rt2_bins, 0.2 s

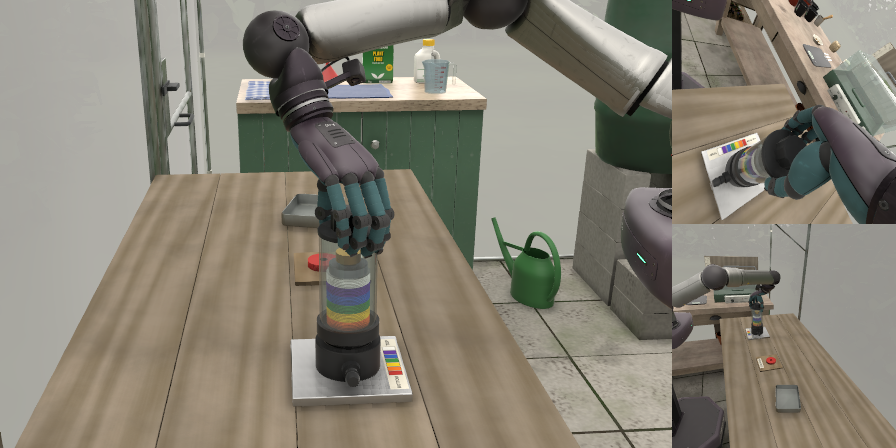R 517 201 184, 1 0 -100, -77 63 -1, 63, tips 14 7 124, 21 84 125, 4 85 125, -13 78 121, -28 79 109. Base. Camera 425 1017 499, 13 -93 -35, -99 -13 0

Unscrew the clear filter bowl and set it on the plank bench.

0 128 128 129 128 129 183 128 128 128 128 128 128 128 128 128 128 128 128 128 128 128 128 128 128 128
